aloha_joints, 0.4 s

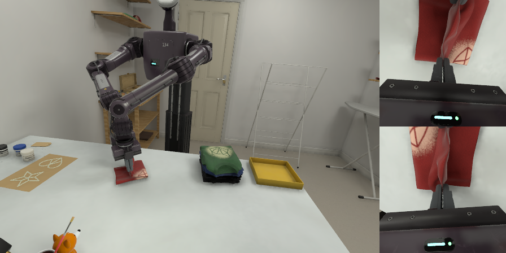R joints 63 10 -96 69 -63 -14 88, 447 29 61, -4 16 -99, 83 -54 -12, 2. L joints 76 10 -117 53 -64 12 15, 519 116 63, -15 0 -99, -84 54 12, 2. Torso joints 825. Base. Camera 1079 661 548, -85 -40 -34, -45 89 7
[1.326, 0.181, -2.043, 0.928, -1.110, 0.207, 0.254, 0.02, 1.103, 0.178, -1.683, 1.208, -1.103, -0.237, 1.536, 0.02, 0.825, 0.000, 0.000, 0.000]

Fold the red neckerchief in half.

[1.272, 0.059, -2.089, 0.711, -1.102, 0.286, 0.194, 0.05, 1.098, 0.161, -1.718, 1.122, -1.056, -0.184, 1.480, 0.00, 0.827, 0.000, 0.000, 0.000]
